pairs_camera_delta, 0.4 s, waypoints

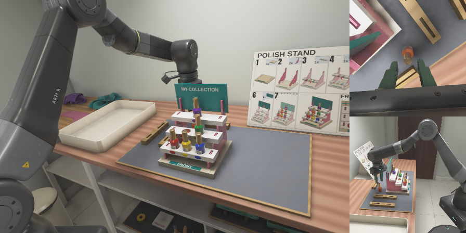R 71 -25 821, 16 90 41, -40 -33 86, 36. Base. Camera 436, -16 -90 -41

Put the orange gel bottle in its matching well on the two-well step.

position x=+5 y=+29 z=+13 | base forward=+0 left=+0 turn_left=+0.0
